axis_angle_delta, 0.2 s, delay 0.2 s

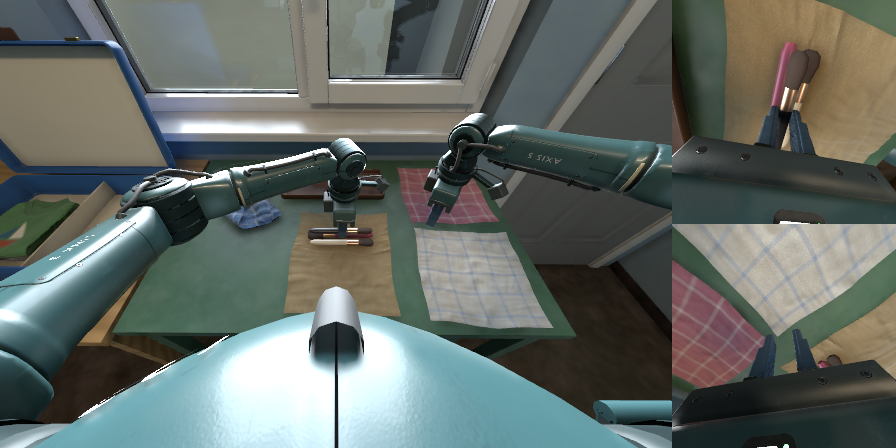R 491 -234 840, 0 1 -100, -86 50 1, 25. L 491 -15 793, 0 2 -100, -100 0 0, 17. Base. Head 0 50. Camera 107 0 1267, 65 0 -76, 0 -100 0

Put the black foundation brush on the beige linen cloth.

left position: -0.1 0.0 -0.5; gripper: 1.1
